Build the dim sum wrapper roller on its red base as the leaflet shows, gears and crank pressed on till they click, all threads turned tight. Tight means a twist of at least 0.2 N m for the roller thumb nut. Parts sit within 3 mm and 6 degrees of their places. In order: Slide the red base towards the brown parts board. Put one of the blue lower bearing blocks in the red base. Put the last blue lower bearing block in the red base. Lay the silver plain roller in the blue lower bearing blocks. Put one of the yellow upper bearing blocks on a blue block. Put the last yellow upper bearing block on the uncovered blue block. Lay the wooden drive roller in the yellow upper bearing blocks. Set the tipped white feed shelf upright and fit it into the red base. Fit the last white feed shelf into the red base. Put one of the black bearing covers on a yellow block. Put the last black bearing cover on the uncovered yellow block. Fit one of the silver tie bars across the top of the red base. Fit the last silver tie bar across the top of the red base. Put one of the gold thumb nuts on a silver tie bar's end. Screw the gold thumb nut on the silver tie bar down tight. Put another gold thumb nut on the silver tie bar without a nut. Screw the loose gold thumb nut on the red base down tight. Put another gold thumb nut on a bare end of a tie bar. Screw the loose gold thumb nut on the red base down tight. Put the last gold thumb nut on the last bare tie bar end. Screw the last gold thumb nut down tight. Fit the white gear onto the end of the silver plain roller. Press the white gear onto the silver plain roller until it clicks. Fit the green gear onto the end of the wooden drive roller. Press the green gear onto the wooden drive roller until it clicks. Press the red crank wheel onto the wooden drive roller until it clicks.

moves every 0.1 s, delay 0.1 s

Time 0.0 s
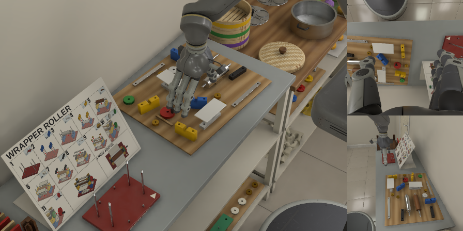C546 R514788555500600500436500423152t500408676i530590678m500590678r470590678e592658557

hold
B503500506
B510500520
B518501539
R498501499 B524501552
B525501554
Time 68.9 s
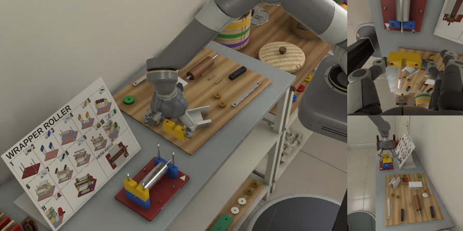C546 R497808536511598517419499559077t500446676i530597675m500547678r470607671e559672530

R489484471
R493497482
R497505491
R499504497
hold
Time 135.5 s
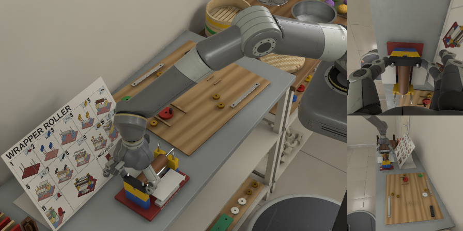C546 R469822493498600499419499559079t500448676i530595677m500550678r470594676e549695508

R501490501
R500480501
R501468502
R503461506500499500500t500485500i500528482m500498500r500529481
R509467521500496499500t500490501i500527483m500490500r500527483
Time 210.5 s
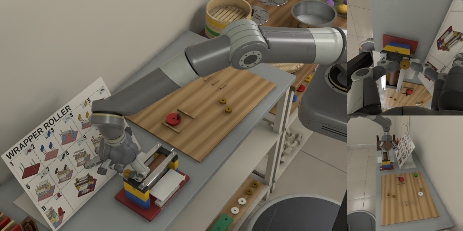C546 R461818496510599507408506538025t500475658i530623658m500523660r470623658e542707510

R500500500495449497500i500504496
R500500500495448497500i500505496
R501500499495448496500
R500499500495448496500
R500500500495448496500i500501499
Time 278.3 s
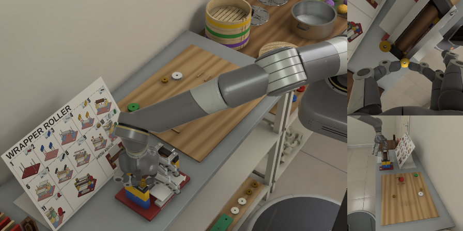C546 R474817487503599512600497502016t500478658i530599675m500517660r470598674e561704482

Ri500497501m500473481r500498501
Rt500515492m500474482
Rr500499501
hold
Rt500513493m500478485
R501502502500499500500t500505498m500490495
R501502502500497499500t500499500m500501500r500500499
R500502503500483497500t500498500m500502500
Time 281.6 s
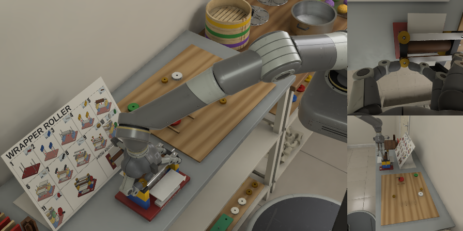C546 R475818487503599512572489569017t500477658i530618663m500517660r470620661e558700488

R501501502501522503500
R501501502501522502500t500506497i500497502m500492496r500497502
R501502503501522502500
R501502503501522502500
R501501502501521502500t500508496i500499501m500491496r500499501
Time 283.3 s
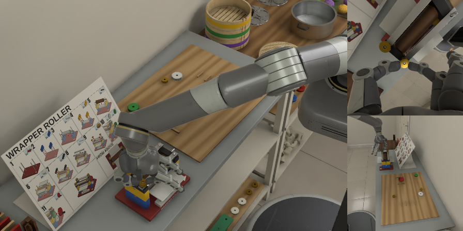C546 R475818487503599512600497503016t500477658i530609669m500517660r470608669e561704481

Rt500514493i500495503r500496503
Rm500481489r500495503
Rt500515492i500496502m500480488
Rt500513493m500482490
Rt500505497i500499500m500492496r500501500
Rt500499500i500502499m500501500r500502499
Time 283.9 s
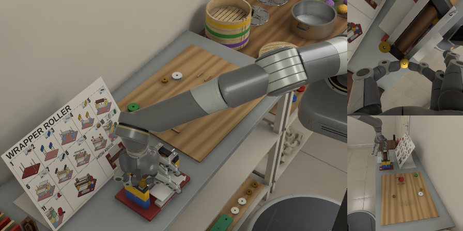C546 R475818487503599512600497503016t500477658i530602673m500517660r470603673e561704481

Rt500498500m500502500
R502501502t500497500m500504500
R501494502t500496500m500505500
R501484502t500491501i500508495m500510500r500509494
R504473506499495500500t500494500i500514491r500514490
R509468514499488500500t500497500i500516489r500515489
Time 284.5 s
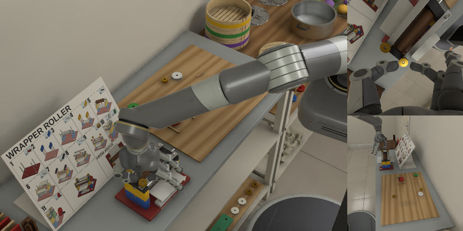C546 R475813488503599512600496504029t500471658i530608670m500523660r470607670e562702482

R515479527499478500500i500512490r500513490
R522496538499469500500i500507494
R525507544499464500500i500504496r500505496
R525510545499463499500r500503498
R526511544500463499500i500505496
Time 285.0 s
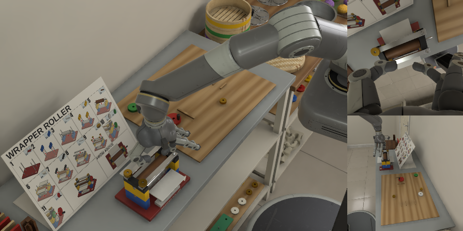C546 R485808506497600509584498554035t500469658i530620661m500528660r470623658e567683491

R526511544500463499500
R525511544499464499500
R525511545499464499500
R525511545499463499500
R525511544500463498500
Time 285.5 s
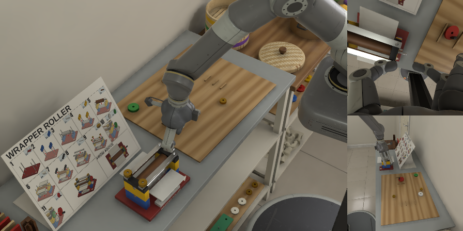C546 R499815531493600504529498596035t500469658i530625657m500528660r470625657e566670513

R525511544500464498500
R524511543499465498500
R524511543500464498500
R524511544500464499500
R525511544500464499500
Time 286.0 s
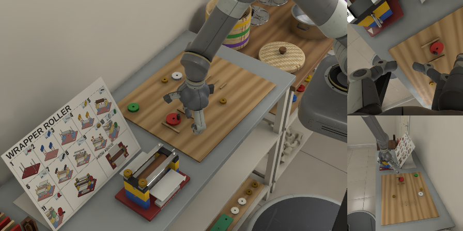C546 R513821554494600500460498592035t500469658i530625657m500528660r470625657e564666541

R525511545500463498500
R525511545500463498500
R525511544501463499500
R525511544501463499500
R525512544501464499500
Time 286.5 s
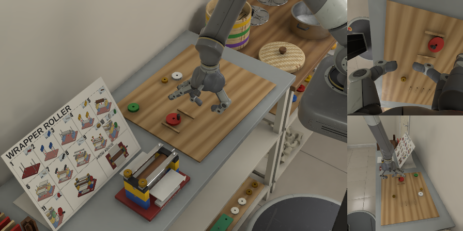C546 R526827579498600498410499543035t500469658i530625657m500528660r470625657e567667567

R525512544501464499500
R525511544502464499500
R523512541502466500500
R521513536501470500500
R514515525501479500500
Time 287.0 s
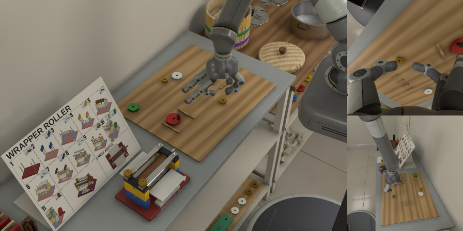C546 R540834602500600499403499478035t500469658i530625657m500528660r470625657e574672589

R507516513501490500500
R502512503501497500500
R501506500
R500501501500500500500
hold
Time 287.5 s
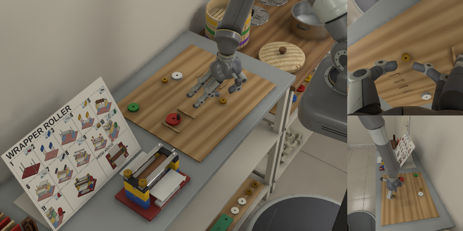C546 R543840607500600500407500463035t500469658i530625657m500528660r470625657e574677596

hold
R500507499
R500514500
R499518501
R499519501
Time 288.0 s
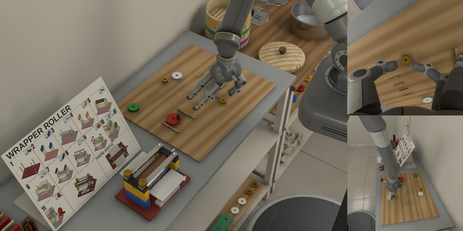C546 R542843607500600500407500463035t500469658i530625657m500528660r470625657e573680597

R501518500
R501514499
R500507500
R500502500
hold
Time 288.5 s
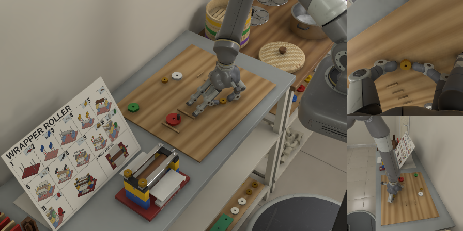C546 R542850607500600500407500463035t500469657i530625657m500528659r470625657e568686598

hold
Rt500505501m500496501
hold
Rm500496501
Rt500503500m500495500
Rt500503500m500495500
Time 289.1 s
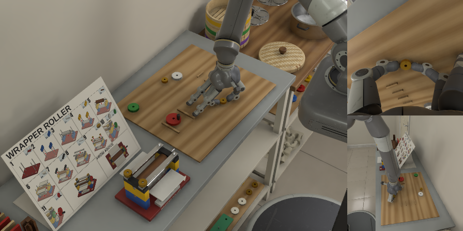C546 R542850607500600500407500463027t500474658i530625657m500524660r470625657e568686598

Rm500495500
Rt500503500m500495500
Rt500503500m500500501
Rt500501500i500498501m500497499
Rt500503498i500495505m500493496r500496504
Rt500505497i500493506m500489494r500492507
Ri500492506m500490495r500491507
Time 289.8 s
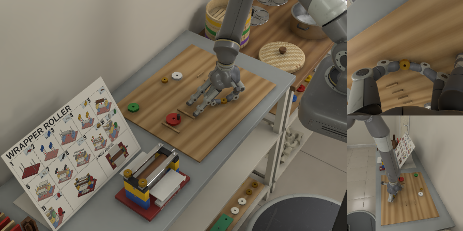C546 R542850607500600500407500463020t500476657i530623658m500519660r470624658e568686598

R500499500t500507498i500492506m500490496r500490508
R501495500i500492506r500491507
R501490500t500506498i500492506m500492497r500492506
R501484499t500504499i500492505m500493498r500493505
R499477494501496499500t500503499i500492505m500494498
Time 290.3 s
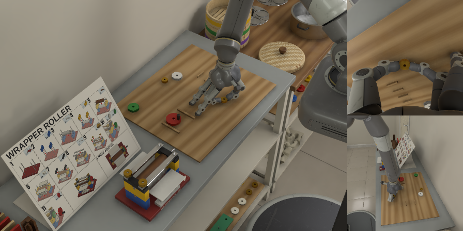C546 R542848607499600500407499463018t500477657i530614665m500518659r470612667e570684598

R498471484500489499500t500502499i500492505m500495498r500497502
R497472470500482500500i500492505
R496478458500474500500t500503499i500492505m500494497
R493484451500469499500t500504498i500492504m500493496
R491485450500468499500t500505498m500491496
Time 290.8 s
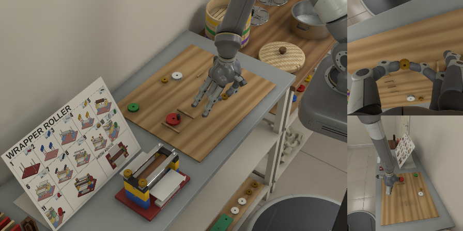C546 R541835595499600500420500440019t500476657i530602673m500519660r470608670e574672589

R488485451500468500500
R484485452499468500500t500506497i500497501m500490495
R481486453499469499500m500489495r500499501
R476486456500470500500t500508497
R472486457500470500500
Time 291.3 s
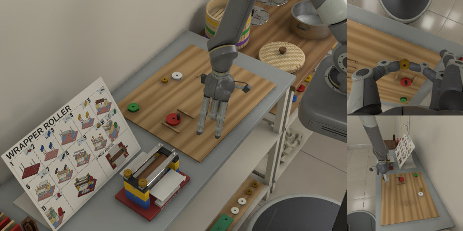C546 R534827568500600500469500405018t500476657i530595676m500518659r470608671e572667576

R469486459499471500500m500489495r500500499
R466487463499473500500
R463487466500474500500
R460488467500475500500
R458489469499476500500
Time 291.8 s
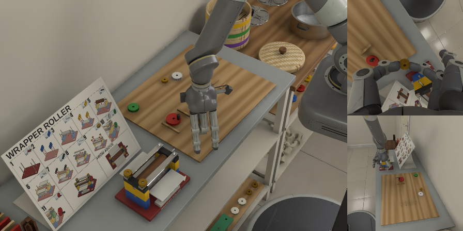C546 R516819547500600501523501403018t500477657i530595676m500518660r470602674e567669572

R457489471499477500500
R457489471500477501500
R459489472500477501500
R463490474500479500500
R471496481500484500500
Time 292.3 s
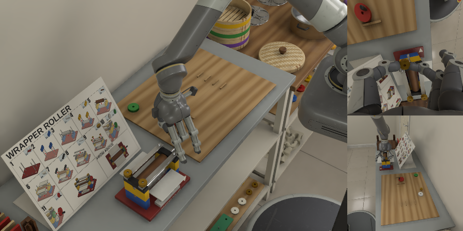C546 R491812529501600500567500425018t500477657i530595676m500518660r470602674e554681567

R483506489500491501500
R492509495499496501500
R497505499t500505498m500490495
R500501501500500501500t500503499i500499500m500493497
Rt500502499i500501500m500494497
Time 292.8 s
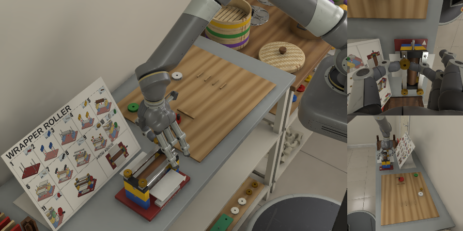C546 R484814524501600500576499435018t500477657i530595676m500518660r470602674e550685566

Rr500507495
R500500500t500503499i500503499
Rr500508495
hold
hold
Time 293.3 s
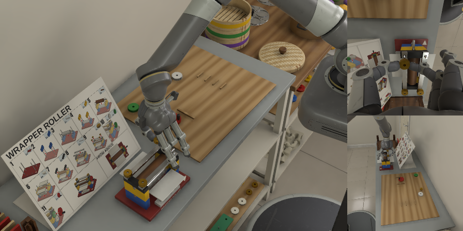C546 R484814524500600500576500435019t500476658i530597675m500518660r470604673e551685566

hold
R500502501500502499500
R501504502500504499500
R501504502500504499500
R501504502500504499500
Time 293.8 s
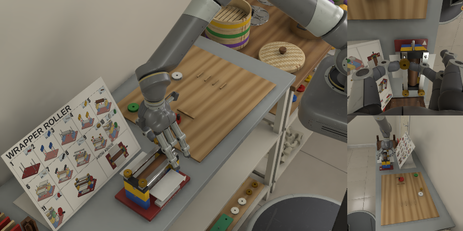C546 R484815525501600500573499432019t500476658i530597675m500518660r470608671e550686566

R501505502500504499500
R501506501
R500506500
R500506500
hold
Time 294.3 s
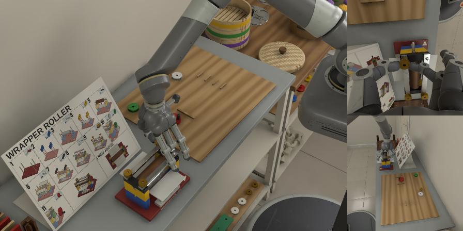C546 R485818526502600500570498429019t500476658i530597675m500518660r470608671e549687566

R500501500
hold
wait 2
R500500500500499500500t500502499m500497499r500501499
Rt500499500m500499500r500501500
Rt500498500m500501500
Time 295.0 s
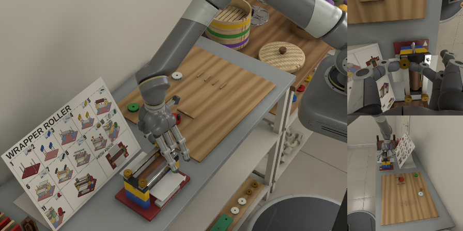C546 R484819525502600500571499429019t500476658i530597675m500518660r470607671e549688566

R500499501499501501500t500497500m500503500r500501499
R502496503494501503500
R503494504489500505500
R503495504491496505500t500501500i500505497m500502500r500502499
R502498502496492503500t500501500i500509495m500502500r500505497
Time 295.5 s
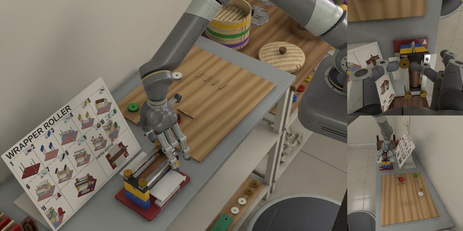C546 R485817527497599490571495430024t500473658i530597675m500521660r470607671e553686574

Rr500506496
R499500498500498500500i500513492r500509493
R500500500i500514491r500510492
Ri500513491r500509492
Ri500511492r500509493
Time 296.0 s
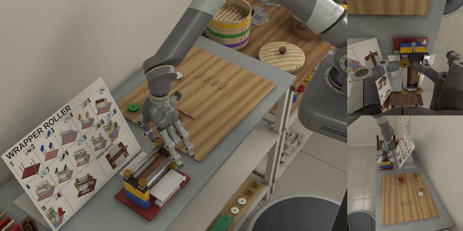C546 R485817526496599488576495435025t500474658i530611667m500522660r470615665e553686575

Rt500501500i500508494r500505496
Rt500505500i500506495m500495500r500507494
R500500500500502499500
R500500500500503499500t500501500
R500500500500503500500m500499500
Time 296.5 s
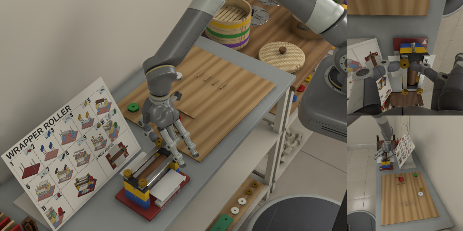C546 R485817526497599488574495433020t500477658i530624658m500520660r470624658e553686575

R501500500500514499500t500502498i500498502m500495497r500499501
R500500500499535496500t500506497i500494505m500490495r500495504
R499500500498549494500t500508496i500493506m500488494r500491508
R499500500498553494500t500505498i500492506m500494497
R500501500498554494500t500503499i500492506m500496499r500492506
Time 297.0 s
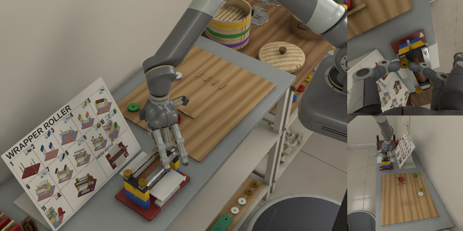C546 R485817526496599489527490404017t500477657i530619662m500518659r470619662e553683569

R500500500498554494500i500492506r500495503
R500501500498554494500t500504498i500492505m500495498r500497502
R500501500498554494500t500503499i500494504m500497499r500497502
R500501500498554493500i500499501r500497502
R500501500498554493500i500503498r500499501
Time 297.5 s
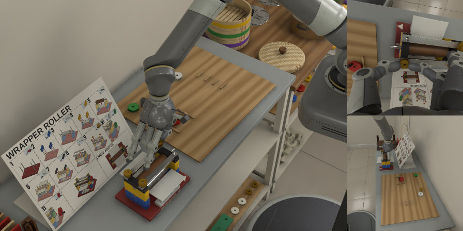C546 R485817527496599489430489429017t500477657i530608669m500518659r470612667e553679558

R500501500498554494500
R500501500498554494500i500503498r500502498
R501501500498553494500
R501501500498553494500
R501502500498554494500
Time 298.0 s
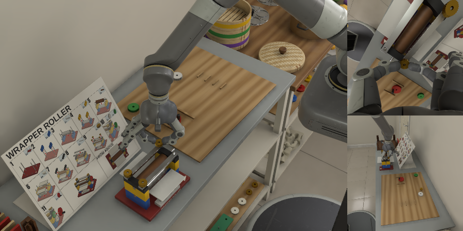C546 R485817527496599488401498514017t500477657i530612667m500518659r470611667e554677550

R501502500498554493500t500504498i500499501m500495499r500500501e500499482
R501502500498554493500i500497502r500498502
R501502500498554493500t500505498m500494499r500496503
R502502499498553494500i500497502m500493498r500498501
R502502499498553494500t500506497i500496502r500497501
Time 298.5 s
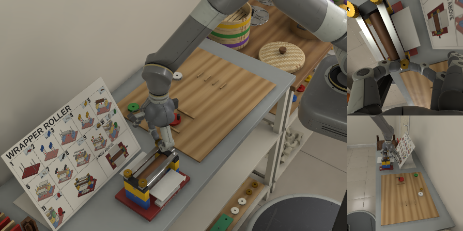C546 R485817527496599488472510596017t500477658i530610668m500518659r470610668e554675536

R502502498498554493500i500496503m500492498r500496502
R501502498498554493500t500507496i500495503m500491497r500494503
R501502498498553494500i500495503r500493504
R501502498498554494500t500508496i500497502m500489496r500493504
R501502498498554493500i500496502r500494503
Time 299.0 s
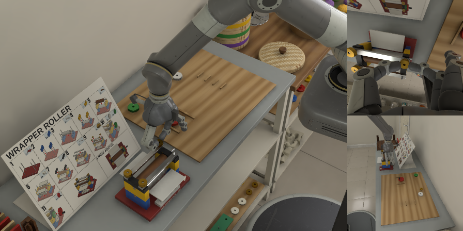C546 R485817527496599489561512579017t500478658i530605672m500518659r470604671e555676526

R501502498498553493500i500496502m500488495r500495503
R500502498498553493500r500495502
R500502498498554493500i500496502r500496502e501509478
R500502498499542495500
R500502498499519498500t500507496i500496502
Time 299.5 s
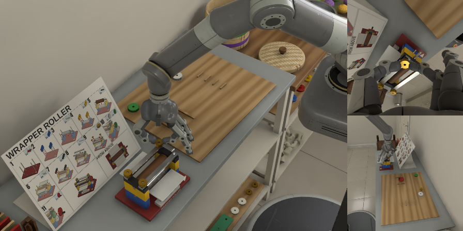C546 R485817527496599488599502487017t500479657i530600674m500519660r470596675e556680514

R500502498500504499500
hold
hold
R500502498500497500500t500504498m500493497
R500502498500492501500t500500501i500501500m500499500
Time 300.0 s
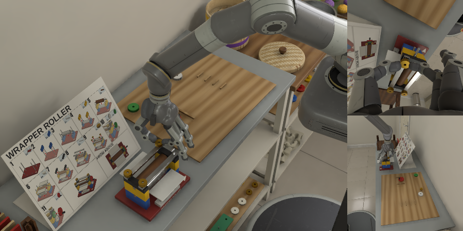C546 R485817527496599489595501470017t500479657i530596676m500519660r470595676e556681511

R501502498500475502500t500498500m500501500
R501502499501456504500t500497500m500503500
R500502500502447506500t500496499m500504500
R500501501502446506500t500497500i500499500
R500500501502447506500t500499500
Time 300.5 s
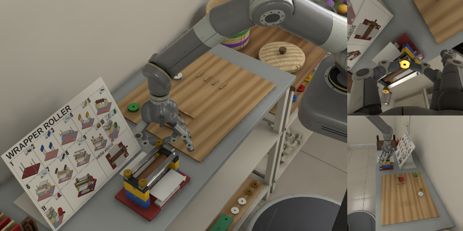C546 R485817527496599489596507526022t500476657i530598676m500521660r470595676e556679518

R500500501502448506500i500511493m500501500r500512494
R500500500502448506500i500520488r500517491
R500499500501448506500i500522486r500517490
R500500500501448505500t500500501i500516489r500516489
R499500501502448506500i500510492r500514489
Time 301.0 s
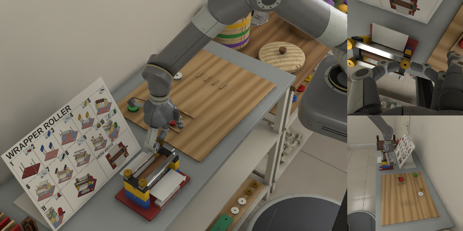C546 R485817527496599489528512595024t500475657i530613666m500523660r470610669e555676530

R499500500502448506500i500506495
R500500500502448506500i500504496r500506495
R500500500502448506500r500503497
R500500500501448505500
R500500500501448505500r500501499
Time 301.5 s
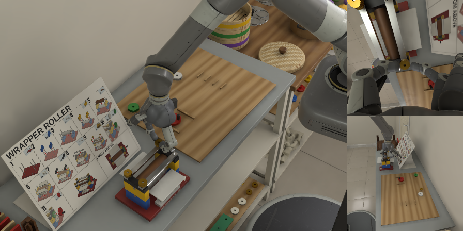C546 R485817527496599489426504568025t500475658i530624658m500523660r470624658e554676544

R500500500502448506500
R501500500502448506500
R501500499502448506500
R500500500502448506500
R500500500502448506500
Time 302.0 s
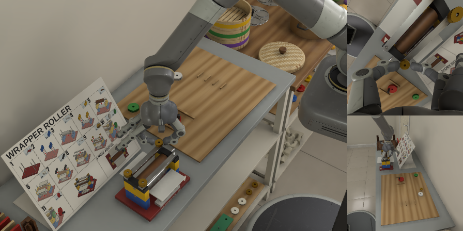C546 R485817526496599489401494484025t500475658i530624657m500523660r470625657e553677553

R500500500502448506500
R501500500502448505500e499508523
R501500500502448505500
R500500500501448506500
R500500500501448506500
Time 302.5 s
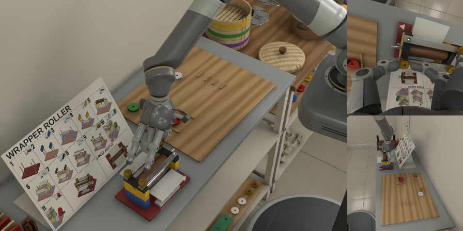C546 R485817526496599489462488408025t500475658i530624657m500523660r470625657e553681564

R501500500502448506500
R501500500502448506500
R500500500502448506500
R500500500502448506500
R500500500502451506500
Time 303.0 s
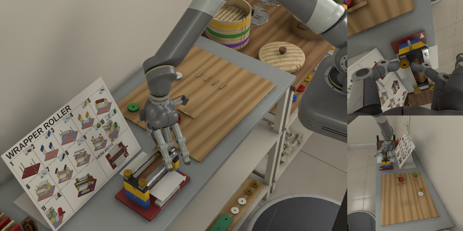C546 R485817526496599489558493419025t500475658i530624657m500523660r470625657e553686574

R501500500501470503500
hold
R500500500
hold
Rt500504500m500496500
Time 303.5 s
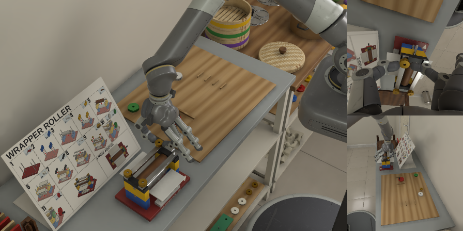C546 R485817526497599489589498454025t500475658i530624657m500523660r470625657e553688577

R500500500500501500500t500505500m500495500
R500500500500502500500t500501500m500495500
R501500500500503500500t500499500m500499500
R501500500500506499500t500502498i500498502m500495497r500498502
R500500500499523497500i500496504r500496504
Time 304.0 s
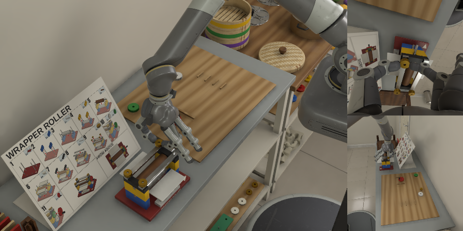C546 R485817526496599489587498450020t500476658i530624657m500520660r470625657e553687577

R499500500498541495500t500504498i500495505m500496498r500495505
R500500500498551495500i500493506r500493506
R500501500499553494500i500496504r500495504
R500501500498553493500i500499501r500498501
R500501499498553494500i500499500r500498501
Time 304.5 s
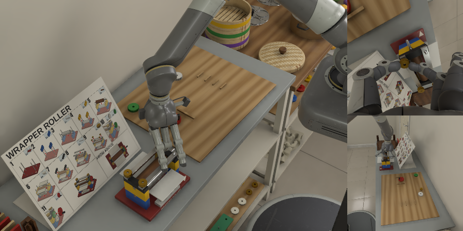C546 R485817526496599489531491406018t500477657i530618663m500518659r470618663e553684570

R500501499498553494500i500500499r500497502
R500501499498554494500
R500501499498553494500i500497502r500497502
R500501500498553494500
R500501500498553494500
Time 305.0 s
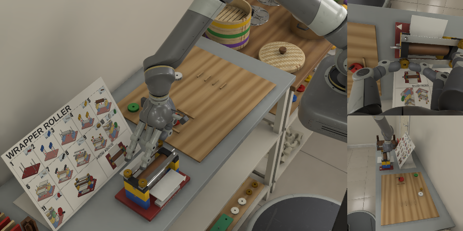C546 R485817527496599489435489425017t500477657i530617663m500518659r470614665e553679561

R500501500498553494500
R500501500498553494500
R500501500498553494500
R501501500498553493500
R501501500498553493500
